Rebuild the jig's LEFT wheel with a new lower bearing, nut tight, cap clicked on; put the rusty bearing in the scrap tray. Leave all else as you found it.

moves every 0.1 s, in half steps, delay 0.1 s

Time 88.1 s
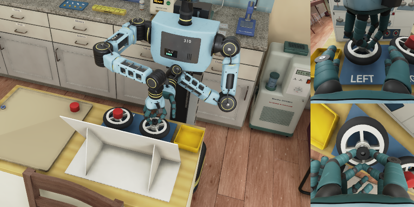C540 R508752524500600500408500462021t519483630i519520631m481505626r481495626e449698572 L516751537471537412405500532112t519566631i519434631m481434631r481566631e600760570

R487498482500348500500
R492498479500348500500t500525488i501462478m500479486r500521486
R494498480500352500500t500524489i501463479m500479487
R498498482498368501500m500480487r500520487
R503498486497392499500i501464480
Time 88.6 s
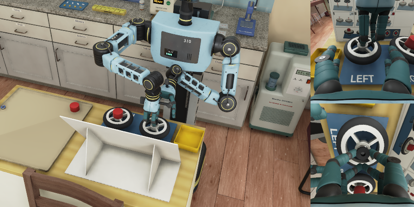C540 R505752520500600500486500401021t518483630i519520631m481505626r481495626e449698572 L516751537471537412405500532112t519566631i519434631m481434631r481566631e600760570

R502498492499430498500t500523490m500481488r500519488
R502498496500462500500
hold
Ri501465481
hold
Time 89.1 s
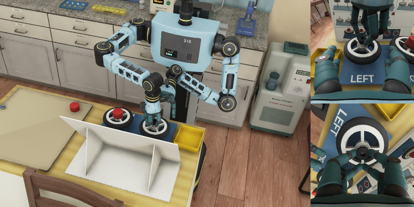C540 R505752518500600500534500406021t518483630i519520631m481505626r481495626e450698571 L516751537471537412405500532112t519566631i519434631m481434631r481566631e600760570

hold
Rt500512496i500481493m500490495r500510495
R501498502500506500500t500499500i500499500m500501500r500501500
R500498507500526500500t500498500i500502500m500502500r500498500
R499498510500554500500t500496500i500504500m500504500r500496500
R501498516500590500500t500494500i500507500m500510502r500489502
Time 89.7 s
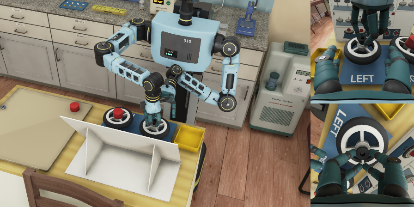C540 R505752519500600500528500404026t518480631i519522631m481508627r481493627e450698571 L516751537471537412405500532112t519566631i519434631m481434631r481566631e600760570

R501498521500620500500t500493500i500507500m500513503r500486503
R505500523500638500500t500496500i500502500m500513503r500487503
R508500524500648500500t500499500i500499500m500510502r500490502
R513500520500650500500m500506502r500494502
R516498518500652500500m500504501r500496501
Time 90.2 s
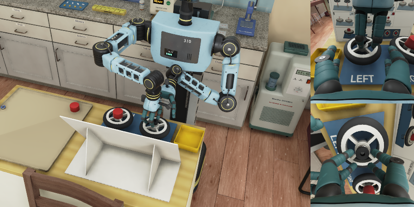C540 R506752522500600500448500415037t518474631i519527631m481522630r481478630e448698572 L516751537471537412405500532112t519566631i519434631m481434631r481566631e600760570

R521498515500652500500i500499500
R524498511500652500500e510496494
R525500506500652500500
R524500501500652500500
R521498496500652500500
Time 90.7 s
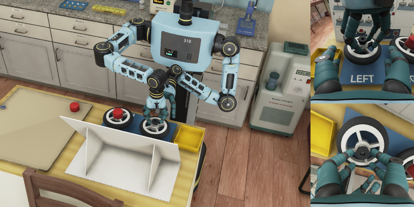C540 R510752524500600500400500502035t518474631i519526631m481525631r481475631e450698572 L516751537471537412405500532112t519566631i519434631m481434631r481566631e600760570

R521498492500652500500
R519498488500652500500
R516500485500652500500
R513500483500652500500
R507500481500652500500
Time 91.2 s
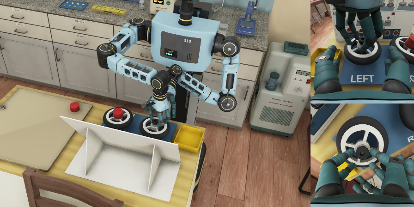C540 R514752522500600500451500587035t518474631i519526631m481525631r481475631e453699570 L516751537471537412405500532112t519566631i519434631m481434631r481566631e600760570

R502498480500652500500
R499498479500652500500
R493498481500652500500
R489500483500650500500
R486500485500650500500
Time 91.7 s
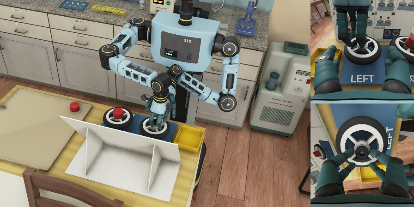C540 R514751518500600500551500586035t518474631i519526631m481525631r481475631e456699568 L516751537471537412405500532112t519566631i519434631m481434631r481566631e600760570

R483500487500650500500
R479498492500652500500
R477498498500648500500
R479498501500632500500
R483500503500606500500
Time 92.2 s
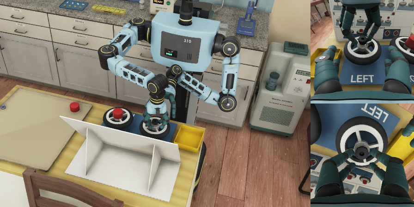C540 R510752515501600500600499501035t518474631i519526631m481525631r481475631e455700569 L516751537471537412405500532112t519566631i519434631m481434631r481566631e600760570

R490500504500570500500
hold
hold
hold
hold
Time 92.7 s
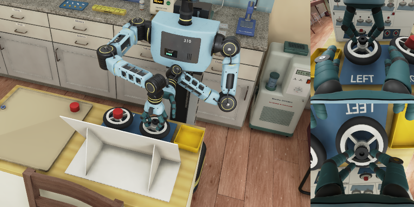C540 R508752516501600500593499463035t518474631i519526631m481525631r481475631e454701570 L516751537471537412405500532112t519566631i519434631m481434631r481566631e600760570

hold
Rt500510500i500490500m500491500r500504500
hold
Rt500505500i500495500m500496500r500504500
R501498502500496500500t500498500i500501500m500496501r500504501
R504498500500476500500m500498500r500504500
R509498499500448500500r500505500
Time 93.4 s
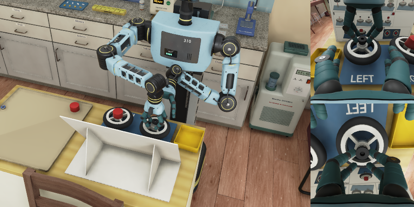C540 R508752516501600500593499463026t518479632i519521632m481518631r481479631e454701570 L516751537471537412405500532112t519566631i519434631m481434631r481566631e600760570

R514498500498410501500t500508498i500488497m500491497r500509497
R520498502498380501500t500521492i500470486m500473486r500526487
R523498507498360501500t500531483i500456471m500461472r500539473
R522498509500352500500t500532482i500455468m500466473r500534474
R521498515500350500500t500530484i500457471m500472479r500529479
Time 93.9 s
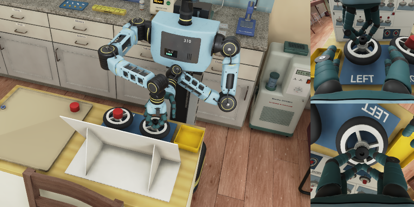C540 R511752516500600500598500521021t518481630i519519631m481504626r481494626e455700569 L516751537471537412405500532112t519566631i519434631m481434631r481566631e600760570

R518498517498350501500t500528486i500457472m500473481r500527481
R514498522498348501500i500458472m500474481
R509498522498348501500i500458473m500474481
R504498526500348500500t500527487i500459474m500475482r500526482
R502498525500348500500
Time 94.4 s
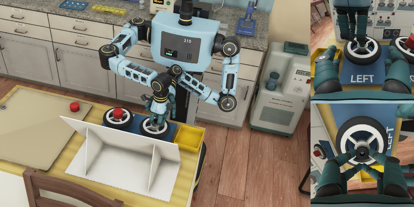C540 R514752519500600500532500595021t518482630i519519631m481504626r481494626e456699568 L516751537471537412405500532112t519566631i519434631m481434631r481566631e600760570

R496498524500348500500
R491498522498348501500t500526487i500460475m500476483r500525483
R487498520498348501500
R483498518498348501500
R482498513500348500500
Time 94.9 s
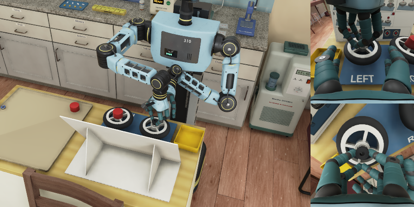C540 R513752523500600500434500575021t519482630i519519631m481504626r481494626e453699570 L516751537471537412405500532112t519566631i519434631m481434631r481566631e600760570

R479498508500348500500
R479498504500348500500
R478498499498348501500
R478498495498348501500
R480498491500348500500
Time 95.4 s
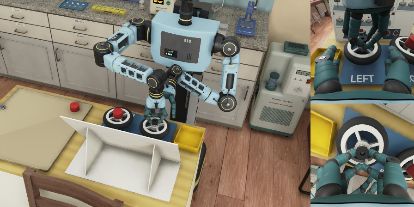C540 R509751524500600500402500481021t519482630i519519631m481504626r481494626e449698572 L516751537471537412405500532112t519566631i519434631m481434631r481566631e600760570

R484498486500348500500
R488498484500348500500
R493498481500348500500
R495498482500352500500
R500498481500368500500
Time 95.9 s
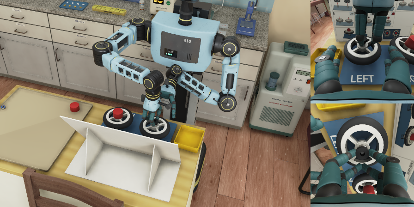C540 R505751521500600500466500406021t519482630i519519631m481504626r481494626e448698572 L516751537471537412405500532112t519566631i519434631m481434631r481566631e600760570

R503498486500392500500
R502498492500430500500
hold
hold
R501498502
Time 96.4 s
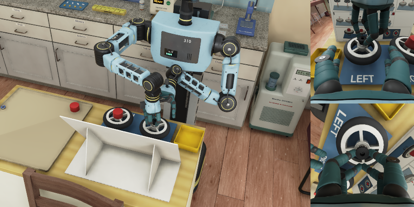C540 R505751518500600500533500405021t519482630i519519631m481504626r481494626e450697571 L516751537471537412405500532112t519566631i519434631m481434631r481566631e600760570

R501498502500498500500
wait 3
Rt500514495i500477490m500487493r500513493
R502498503500504500500t500499500i500499500m500501500r500501500
R500498507500526500500t500498500i500502500m500502500r500498500
R499498510500554500500t500496500i500504500m500504500r500496500
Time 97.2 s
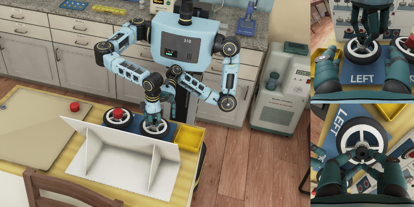C540 R505751518500600500534500406022t519481630i519519631m481505627r481493627e450697571 L516751537471537412405500532112t519566631i519434631m481434631r481566631e600760570

R499498517500590500500t500494500i500506500m500512502r500490502
R501498521500620500500t500493500i500506500m500514503r500487503
R505498523500638500500t500497500i500503500m500514503r500487503
R509498522500648500500t500500501m500510503
R514498522500650500500m500507502r500494502
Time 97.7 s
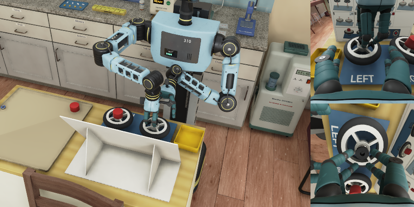C540 R505751521500600500476500403037t518473630i519526631m481518629r481481629e448698572 L516751537471537412405500532112t519566631i519434631m481434631r481566631e600760570

R516498518500652500500
R520498516500652500500
R521498511500652500500r500499500
R523498507500652500500
R524498501500652500500e519494488
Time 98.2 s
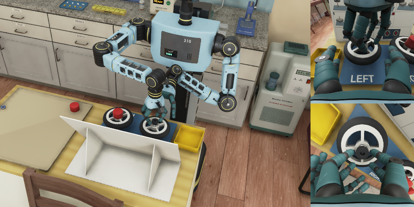C540 R508751524500600500404500471036t518474631i519526631m481525631r481475631e449698572 L516751537471537412405500532112t519566631i519434631m481434631r481566631e600760570

R524500497500652500500e520494487
R522498491500652500500e521498489 Le500500500
R520498487499652498500
R516498485499652498500
R513500483500652500500
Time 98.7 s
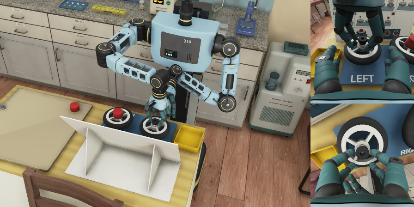C540 R513751523500600500427500568036t518474631i519526631m481525631r481475631e453698570 L516751537471537412405500532112t519566631i519434631m481434631r481566631e600760570

R509498480500652500500
R503498479500652500500
R498498478500652500500
R492498479500652500500
R487498482500650500500
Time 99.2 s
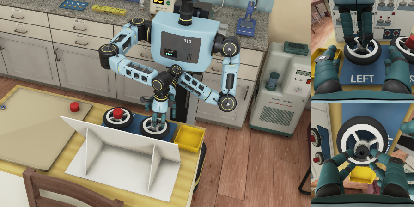C540 R514751519500600500522500598036t518474631i519526631m481525631r481475631e456699568 L516751537471537412405500532112t519566631i519434631m481434631r481566631e600760570

R484498486500650500500
R482498490500650500500
R480498494500652500500
R479498497500648500500
R479500501500632500500
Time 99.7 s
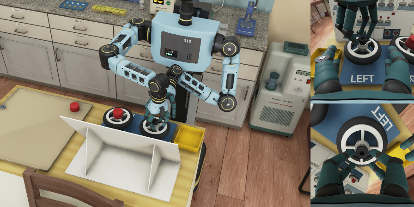C540 R511751516500600500595500531036t518474631i519526631m481525631r481475631e456699568 L516751537471537412405500532112t519566631i519434631m481434631r481566631e600760570

R483500503500606500500
R490498504500570500500
R495498503
hold
hold
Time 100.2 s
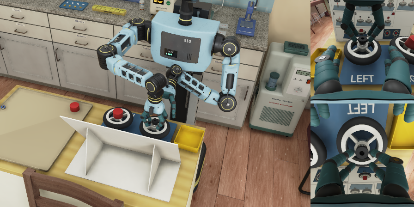C540 R508751516500600500593500465036t518474631i519526631m481525631r481475631e454700569 L516751537471537412405500532112t519566631i519434631m481434631r481566631e600760570

hold
hold
Rt500506500i500495500m500495500r500505500
hold
Rt500506500i500495500m500495500r500505500
Rt500506500i500495500m500495500r500505500
